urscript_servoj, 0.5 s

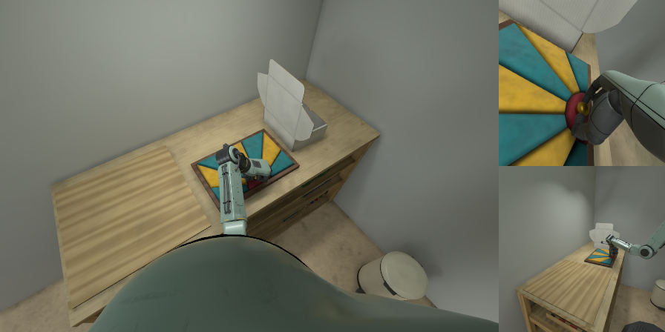R joints 8 17 84 -37 -93 76, 593 -194 36, 0 0 -100, 2 -100 0, 14, tips 22 33 129, 24 78 130, 8 54 76, -14 52 68. Torso joints 763. Base. Camera 99 -19 872, 56 -15 -82, -27 -96 0
servoj([0.1445, 0.2942, 1.4622, -0.6372, -1.6187, 1.3300])
rq_move(225)
set_thumb([0.022, 0.033, 0.129])
set_index([0.024, 0.078, 0.130])
set_middle([0.008, 0.054, 0.076])
set_ring([-0.014, 0.052, 0.068])
set_torso([0.763])
set_base([0.000, 0.000, 0.0000])

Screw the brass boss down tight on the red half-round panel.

servoj([0.1343, 0.4703, 1.1913, -0.6282, -1.8658, 1.8128])
rq_move(228)
set_thumb([0.022, 0.032, 0.129])
set_middle([0.008, 0.053, 0.077])
set_base([0.000, 0.000, -0.0001])
